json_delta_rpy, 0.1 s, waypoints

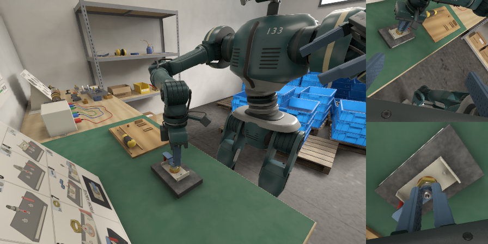R 476 -7 70, 1 -2 -100, 47 88 -2, 15. L 284 230 350, 34 -77 -55, -75 -57 34, 110. Base. Camera 716 337 388, -56 -72 -42, -78 63 -3

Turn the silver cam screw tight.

{"right": {"position": {"x": -1.2, "y": -5.0, "z": -0.4}, "rotation": {"roll": 0.1, "pitch": 1.1, "yaw": 33.3}}, "base": {"forward": 0.2, "left": 0.3, "turn_left": 0.0}}
